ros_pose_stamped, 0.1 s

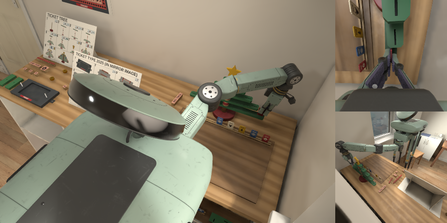R 821 -258 107, -1 17 -98, 100 2 0, 2. Base. Camera -133 -242 986, 60 33 -73, 48 -88 0
pose: {position: {x: 0.8211, y: -0.2581, z: 0.1065}, orientation: {x: -0.696, y: -0.713, z: -0.059, w: 0.064}}
gripper: {position: 0.0018}
base: {forward: 0.0000, left: 0.0000, turn_left: 0.000}

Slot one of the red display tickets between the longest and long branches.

pose: {position: {x: 0.8241, y: -0.2576, z: 0.1063}, orientation: {x: -0.692, y: -0.716, z: -0.060, w: 0.066}}
gripper: {position: 0.0004}
base: {forward: -0.0001, left: 0.0001, turn_left: 0.000}
